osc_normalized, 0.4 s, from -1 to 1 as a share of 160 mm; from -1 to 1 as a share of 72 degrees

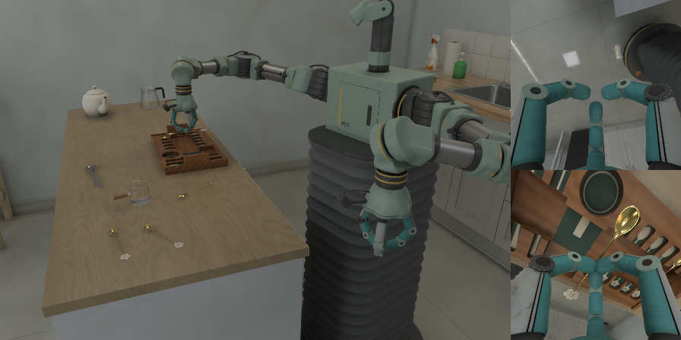R 420 -557 1061, 3 0 -100, -20 -98 -1, 0, tips 0 -9 132, 7 4 132, -7 4 132. L 450 407 1082, 0 0 -100, 0 -100 0, 17, tips 0 16 133, 14 -8 133, -14 -8 133. Base. Camera 1084 877 1598, -51 -75 -41, -82 57 -1

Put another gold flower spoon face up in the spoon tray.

[-0.128, -0.576, -0.048, 0.000, -0.003, -0.021, 1.00, 0.000, 0.000, 0.000, 0.000, 0.000, 0.000, 0.000, 0.000, 0.000, 0.000, -0.002, 0.001, 0.000, 0.000, 0.000, 0.76, 0.000, 0.000, 0.000, 0.000, 0.000, 0.000, 0.000, 0.000, 0.000, 0.000, 0.000, 0.000]
